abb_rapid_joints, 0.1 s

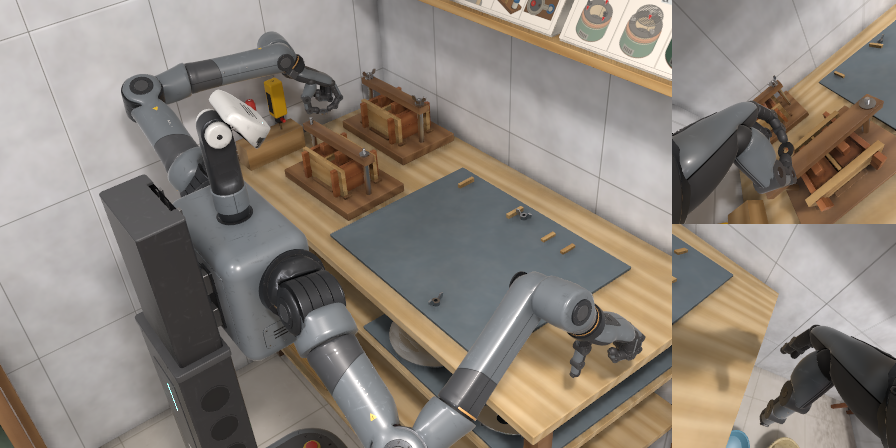R joints -10 57 30 119 55 -86 17, 465 -522 120, 0 0 -100, 98 -20 0, 90, tips 16 -8 123, 28 97 126, 6 101 125, -13 41 67. L joints 50 117 -47 110 114 -53 8, 519 460 210, -6 -7 -100, -99 10 5, 9, tips 18 -28 108, 25 -62 109, 6 -44 65, -13 -42 58. Torso joints 542. Base. Camera -337 -1099 1163, 38 70 -60, 83 -55 -12
T_ROB_R: MoveAbsJ [-9.5,57.1,30.4,119.2,55.5,-85.5,17.5], vmax, fine, tool0;
T_ROB_R: g_MoveTo 90.4;
T_ROB_R: Set_thumb [16.3,-8.1,123.0];
T_ROB_R: Set_index [28.1,96.6,126.3];
T_ROB_R: Set_middle [5.6,101.0,124.7];
T_ROB_R: Set_ring [-13.1,40.5,66.8];
T_ROB_L: MoveAbsJ [50.0,117.4,-46.8,110.0,114.0,-53.1,8.2], vmax, fine, tool0;
T_ROB_L: g_MoveTo 8.8;
T_ROB_L: Set_thumb [18.1,-27.7,107.9];
T_ROB_L: Set_index [25.3,-61.8,109.2];
T_ROB_L: Set_middle [5.6,-44.3,65.3];
T_ROB_L: Set_ring [-13.5,-42.2,58.2];
Set_torso [541.8];
Set_base [0.0,0.0,0.0];

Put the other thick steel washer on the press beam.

T_ROB_R: MoveAbsJ [-9.5,57.1,30.4,119.2,55.5,-85.6,17.5], vmax, fine, tool0;
T_ROB_R: g_MoveTo 90.7;
T_ROB_R: Set_thumb [16.3,-8.0,123.0];
T_ROB_R: Set_index [28.5,101.4,124.9];
T_ROB_R: Set_middle [5.6,101.0,124.6];
T_ROB_R: Set_ring [-13.2,40.3,66.4];
T_ROB_L: MoveAbsJ [49.3,115.1,-48.6,100.3,118.1,-55.2,-1.7], vmax, fine, tool0;
T_ROB_L: g_MoveTo 0.0;
T_ROB_L: Set_thumb [19.0,-30.6,106.0];
T_ROB_L: Set_index [25.3,-58.0,107.4];
T_ROB_L: Set_middle [5.6,-44.3,65.7];
T_ROB_L: Set_ring [-13.2,-41.4,58.8];
